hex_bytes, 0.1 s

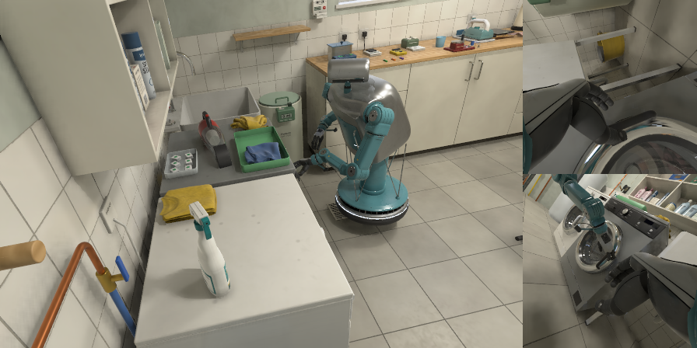R 278 1064 1959, -27 88 -38, -51 -47 -72, 40, tips 15 20 125, 21 74 126, 4 74 125. L 101 1076 1672, -74 53 -42, 50 0 -87, 56, tips 15 -11 124, 21 -82 126, 4 -83 125. Base. Camera 1555, -6 53 84, 99 10 0

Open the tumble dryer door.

80080080080080080095C8008008008008008008008008007FB8028608008008006A9800800800800800800800800800800800800
